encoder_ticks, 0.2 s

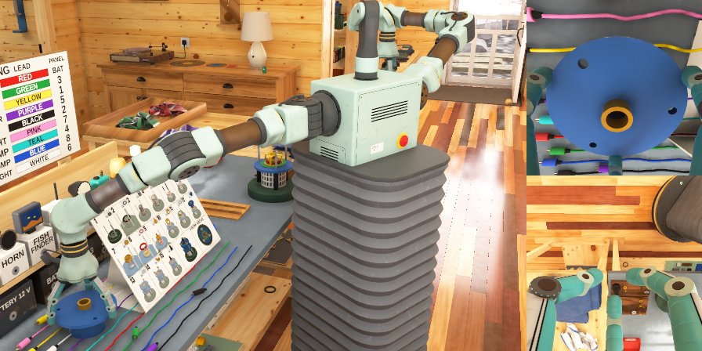R joints -8 117 15 97 -99 112 67, 372 -498 1171, 0 0 -100, 0 100 0, 30, tips 0 -23 146, 20 12 147, -20 12 147. L joints 86 93 -134 41 -71 72 -112, 141 816 842, 0 -1 -100, 87 -49 0, 141, tips 0 82 145, 67 -37 147, -68 -37 147. Torso joints 394. Base. Camera -996 1150 1601, 74 -57 -36, -61 -79 -1
1954,3380,2220,3157,919,3322,2811,30,0,-23,146,20,12,147,-20,12,147,3032,3104,525,2518,1244,2870,779,141,0,82,145,67,-37,147,-68,-37,147,394,0,0,2048

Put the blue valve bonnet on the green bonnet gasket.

1955,3376,2218,3160,917,3320,2813,30,0,-23,146,19,11,147,-19,11,147,2999,3136,651,2550,1131,2916,802,127,0,66,150,40,-24,151,-40,-24,151,397,0,0,2048
